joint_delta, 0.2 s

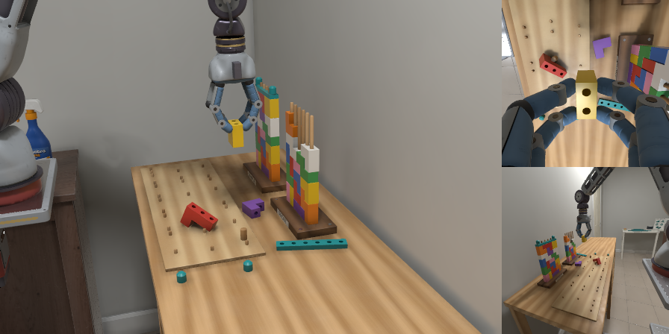R joints 16 21 106 0 54 -16, 756 -141 1073, 0 0 -100, 100 0 0, 18, tips 19 -15 146, 18 18 146, -18 18 146, -18 -16 146. Torso joints 453. Camera 498 -1220 1386, 24 91 -35, 96 -27 -4

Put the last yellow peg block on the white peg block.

R510537389499572491485t500512495i500483493m500484494r500516494
